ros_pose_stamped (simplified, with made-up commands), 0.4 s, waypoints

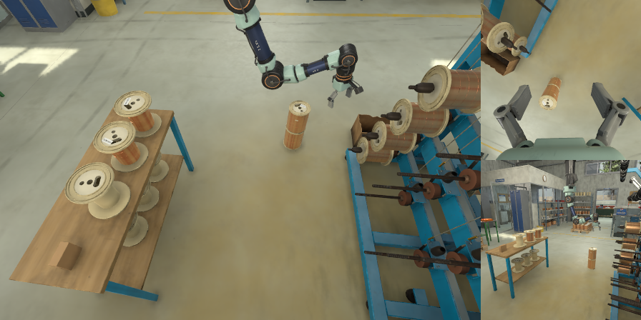R 238 385 224, 9 12 -99, 14 -99 -10, 96. Base. Camera 868 -350 1020, -53 18 -82, 39 92 -5
pose: {position: {x: 0.2376, y: 0.3852, z: 0.2242}, orientation: {x: -0.995, y: -0.065, z: -0.050, w: 0.056}}
gripper: {position: 0.0960}
base: {forward: 0.0000, left: 0.0000, turn_left: 0.000}

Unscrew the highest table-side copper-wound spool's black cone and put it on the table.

pose: {position: {x: 0.2375, y: 0.3844, z: 0.2240}, orientation: {x: -0.995, y: -0.065, z: -0.050, w: 0.056}}
base: {forward: 0.0030, left: 0.0276, turn_left: 0.014}
